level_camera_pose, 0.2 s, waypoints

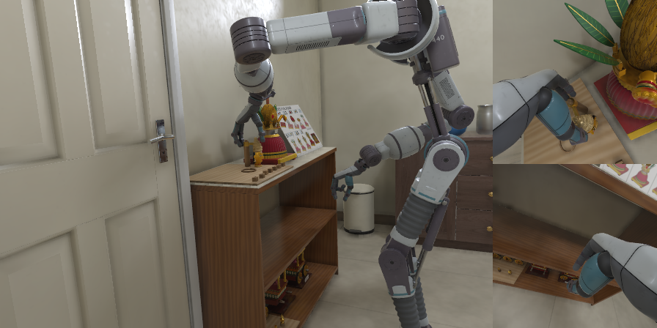R 442 498 1826, -17 98 -9, -79 -8 61, 15, tips 21 33 153, 23 82 155, 9 54 93. L 12 171 1680, 15 99 -9, 85 -17 -49, 90, tips 21 -3 153, 30 -113 155, 6 -113 155. Base. Camera 1119, -1 16 99, 100 6 0
R610624707483598491421492561015t500500500i500500500m500500500 L503543670515599491585483451090t500500500i500500500m500500500 B500500500

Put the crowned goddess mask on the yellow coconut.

Rt500501499i500500499 L503543670515599491585483451088t500498500i500501500m500502500
